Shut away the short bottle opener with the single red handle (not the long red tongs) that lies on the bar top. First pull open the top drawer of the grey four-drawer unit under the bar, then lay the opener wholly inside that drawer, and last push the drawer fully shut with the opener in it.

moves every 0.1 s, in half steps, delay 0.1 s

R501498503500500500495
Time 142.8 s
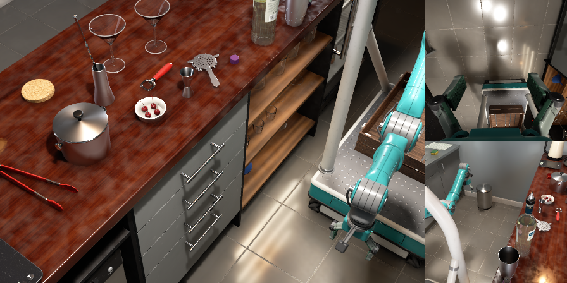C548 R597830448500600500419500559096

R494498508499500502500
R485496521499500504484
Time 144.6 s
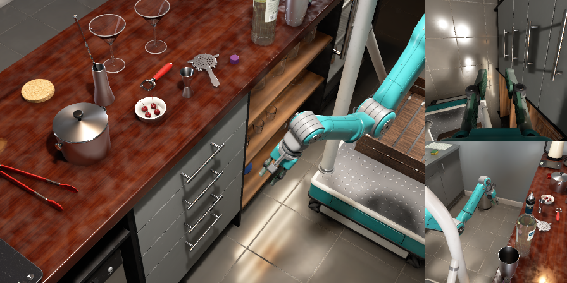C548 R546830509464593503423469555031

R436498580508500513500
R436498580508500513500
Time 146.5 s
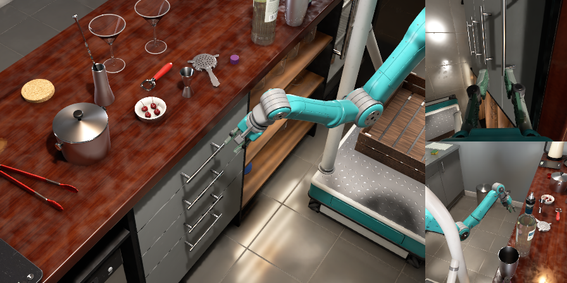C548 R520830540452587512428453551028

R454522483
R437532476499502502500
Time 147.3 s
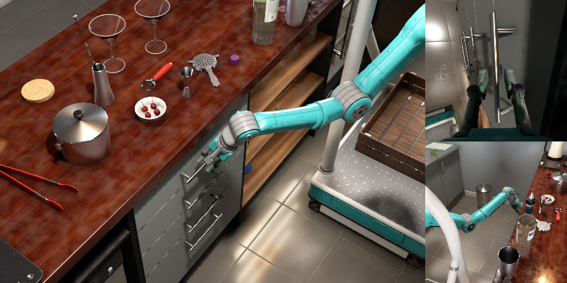C548 R498847534452587512429453552028

R493512503
R501502503
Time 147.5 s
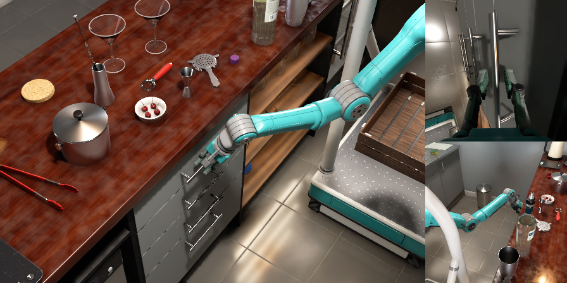C548 R496849534452587512429453552028

hold
R502498501500500500472
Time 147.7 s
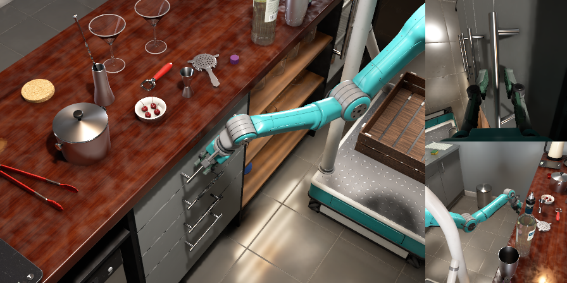C548 R496849534452587512429453552028

hold
R502496501
hold
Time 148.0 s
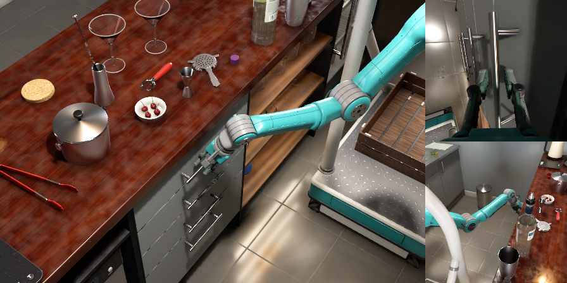C548 R496850534452587512429453552028

hold
hold
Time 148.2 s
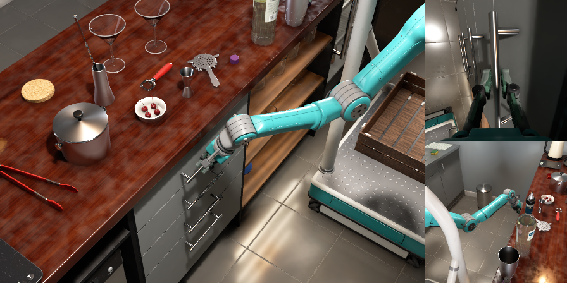C548 R496849534452587512429453552011

hold
hold
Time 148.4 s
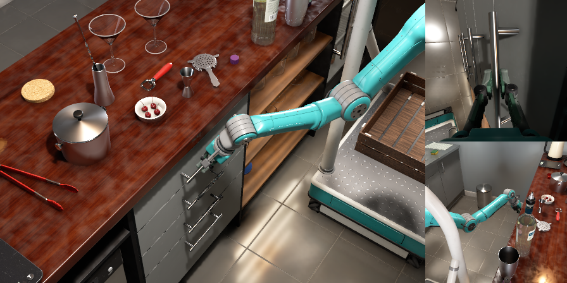C548 R496849534452587512429453552011

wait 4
R501496503
hold
hold
R507496497
R516496491
R532496478
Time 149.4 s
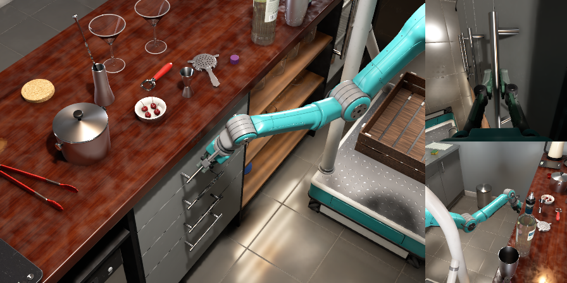C548 R497849534452587512429453552011

R550496466
R570496451
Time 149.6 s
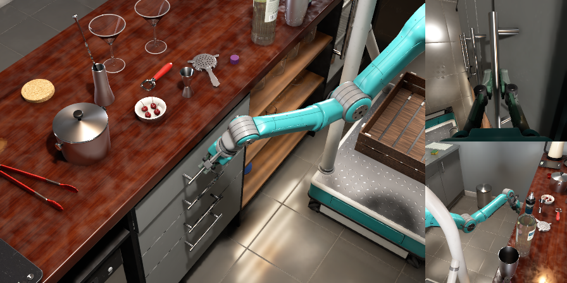C548 R499849532452587512429453552011

R576496446
R579496445
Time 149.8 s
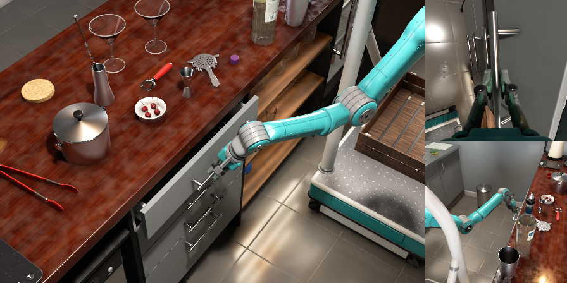C548 R507849526452587512429453552011

R580496443
R581496442
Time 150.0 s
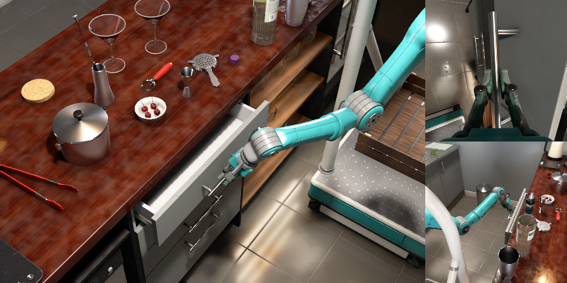C548 R516849520451587512429453552011

R580496443
R579496445
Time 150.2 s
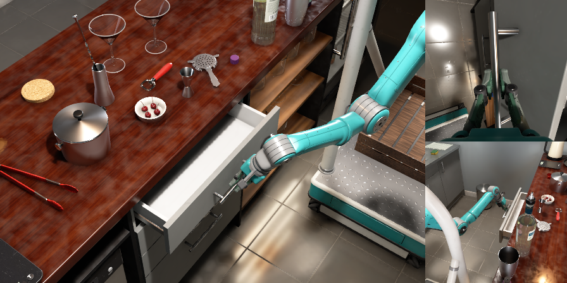C548 R525849513451587512429453552011

R579496445
R575496447
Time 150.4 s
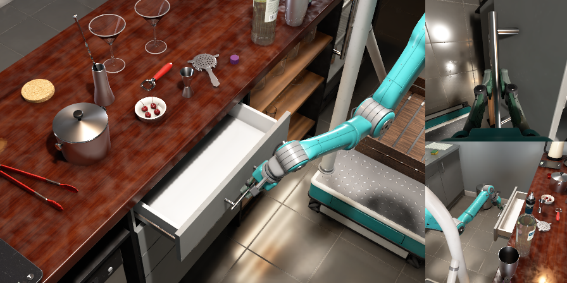C548 R533849507451587512429453552011

R566496453
R551496465
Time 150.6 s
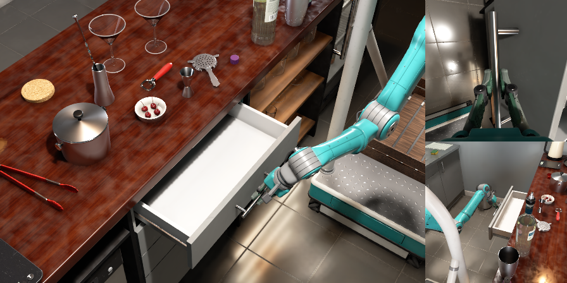C548 R539849503451587512429453552011

R539496476
R525496485
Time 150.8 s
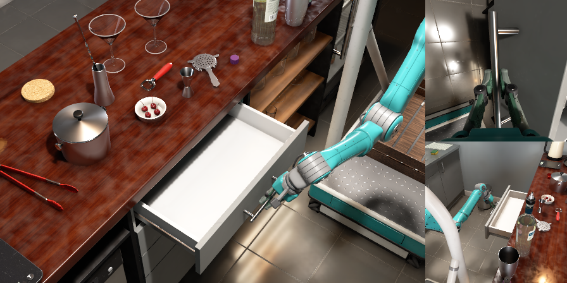C548 R546849498452587512429453552011

R516496491500500500517
R508496496
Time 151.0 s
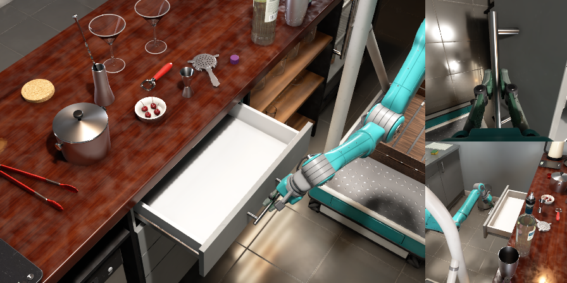C548 R548849497452587512429453552011

hold
R502496501
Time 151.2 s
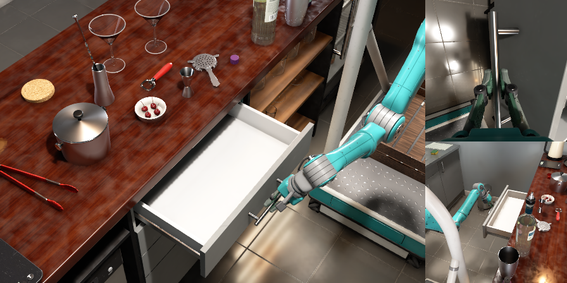C548 R549849496451587512429453552011

hold
hold
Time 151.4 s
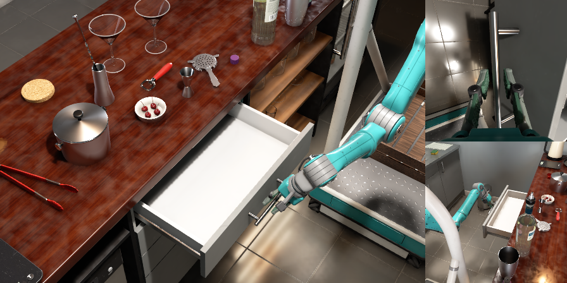C548 R549849496452587512429453552028

hold
hold
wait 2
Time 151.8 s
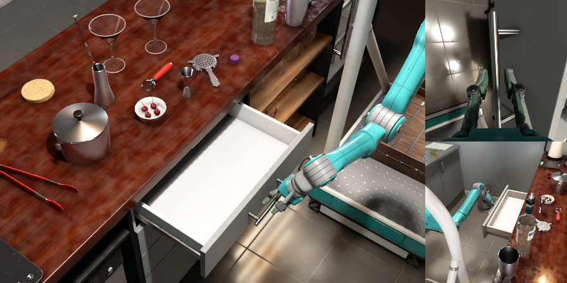C548 R549849496452587512429453552028

R498498503
hold
hold
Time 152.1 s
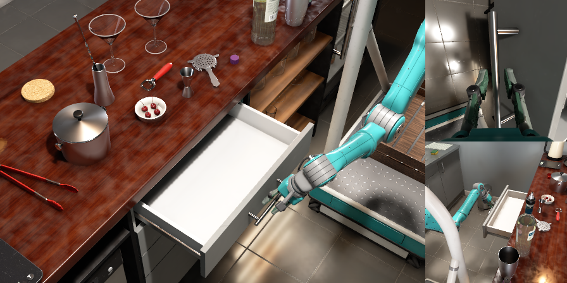C548 R549849496452587512429453552028

hold
R511480498
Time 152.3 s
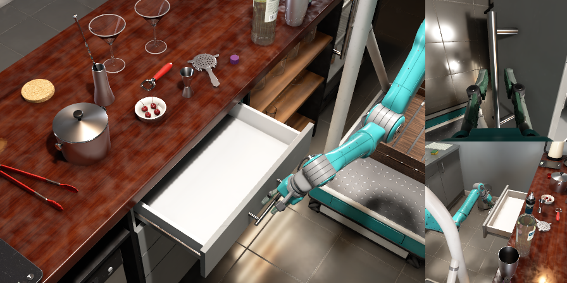C548 R548849496452587512429453552028

R522458496
R526432494497498498500
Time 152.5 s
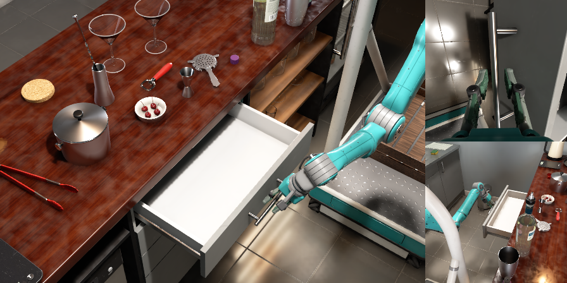C548 R550847496452587512429453552028

R523412491493498495504
R509398494491498496500
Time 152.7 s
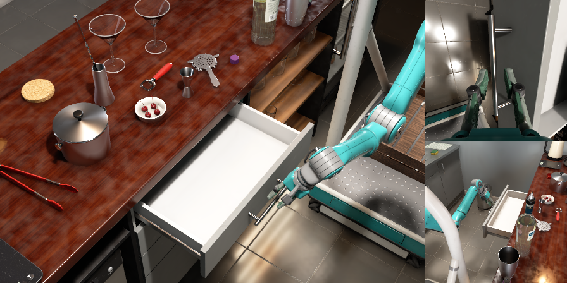C548 R552841495452587511428454552028

R495394504486498495506
R477398523487498494500
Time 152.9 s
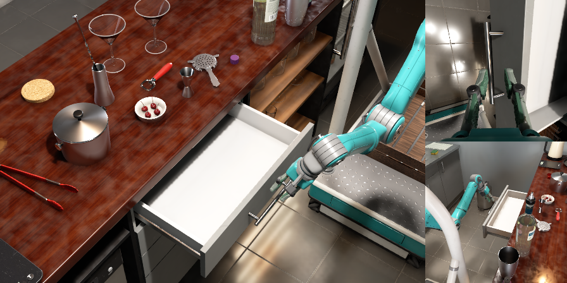C548 R553830494453588508427457553028

R463408540489498495506
R450422555492498497500
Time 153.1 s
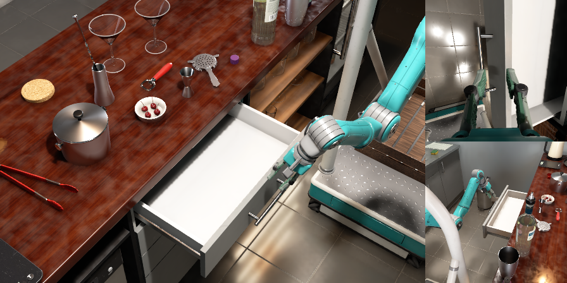C548 R550816497455589501426462555035

R444436568495500497500
R441448576
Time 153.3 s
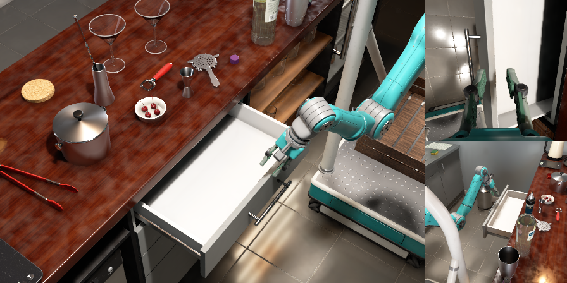C548 R544809504456590499425464555035

R438456579498500499500
R437460581
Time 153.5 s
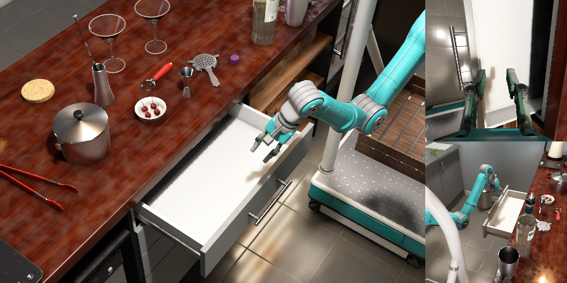C548 R537803512457590498425466556035

R436458580
R438460579498500499500
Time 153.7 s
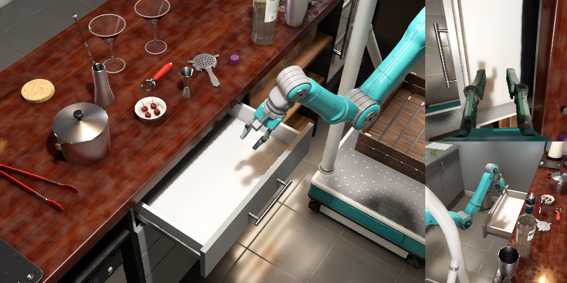C548 R530799521457590497424466556035

R438460579498500499503
R437460581
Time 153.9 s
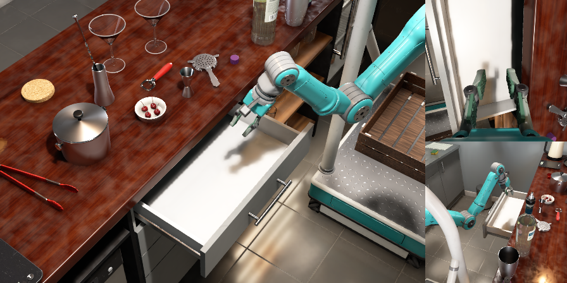C548 R524796528458591497424467556035

R437458581
R439460582497500501500
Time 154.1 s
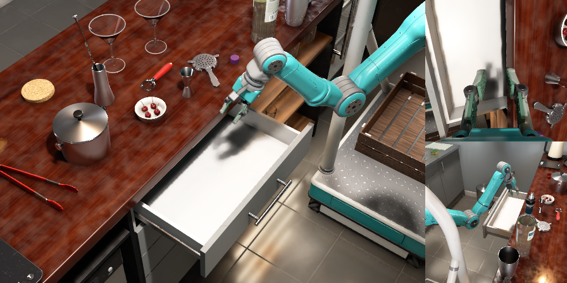C548 R515791539458591497424467556035

R440460580
R438458579498500499500
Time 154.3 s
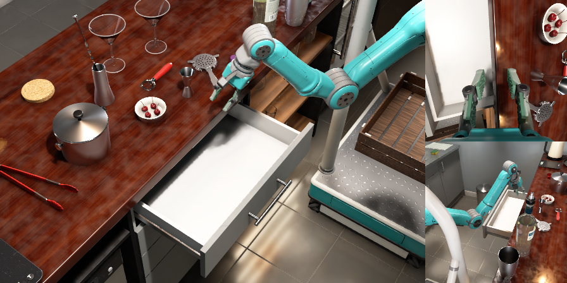C548 R508787548459591496424468556038

R438458579
R438458579
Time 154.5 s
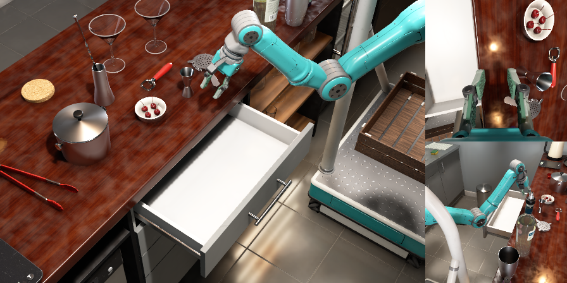C548 R501782556459591495424469556038

R438458579499500502500
R440460580497500501500
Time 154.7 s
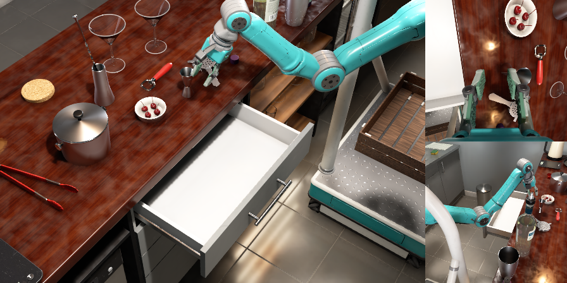C548 R495779563460591495423469556038

R439464582498500499503
R439474585498500499500
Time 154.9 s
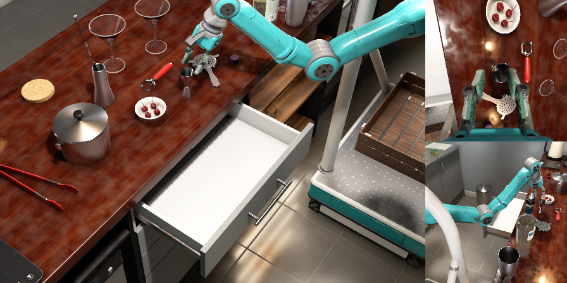C548 R486774574460592494423470557038

R441488586497500498500
R446512586497500498500
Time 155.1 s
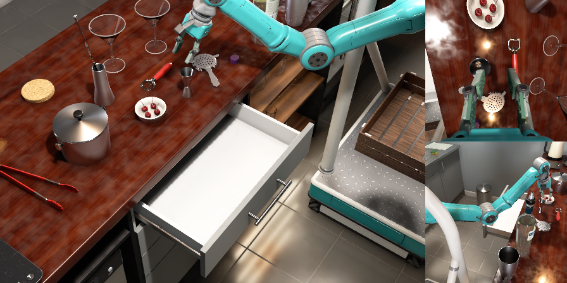C548 R479772584461592493423472557040

R452532584497500498500
R462550576495500497500
